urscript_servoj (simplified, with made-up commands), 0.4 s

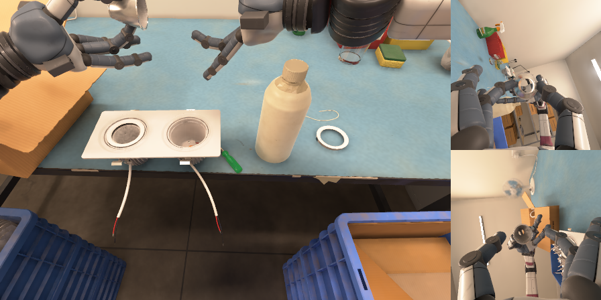R joints 142 38 73 110 -16 0 118, 689 63 1021, 37 91 -17, -5 -16 -99, 68, tips 0 -44 145, 23 103 129, 0 41 147, -23 103 129. L joints 87 73 125 121 11 -11 55, 676 175 1019, 57 -81 15, -33 -6 94, 33, tips 0 27 145, 23 -78 144, 0 -25 146, -23 -78 144. Torso joints 45. Camera 307 2 1158, 60 2 -80, 3 -100 0
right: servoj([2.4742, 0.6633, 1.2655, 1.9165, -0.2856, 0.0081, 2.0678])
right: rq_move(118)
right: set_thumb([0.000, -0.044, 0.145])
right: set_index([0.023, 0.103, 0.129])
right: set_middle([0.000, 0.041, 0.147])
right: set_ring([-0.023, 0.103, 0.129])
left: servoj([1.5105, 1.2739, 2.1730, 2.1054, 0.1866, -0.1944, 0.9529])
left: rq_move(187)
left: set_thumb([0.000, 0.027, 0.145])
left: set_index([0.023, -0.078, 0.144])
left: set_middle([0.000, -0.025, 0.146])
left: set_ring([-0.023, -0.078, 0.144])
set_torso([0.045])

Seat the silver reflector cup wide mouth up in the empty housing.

right: servoj([2.4849, 0.5742, 1.2661, 2.0008, -0.1443, 0.2811, 2.1711])
left: servoj([1.3853, 1.2593, 2.3061, 2.1331, 0.2580, -0.1834, 0.8835])
left: rq_move(217)
left: set_thumb([0.000, 0.019, 0.143])
left: set_middle([0.000, -0.013, 0.143])
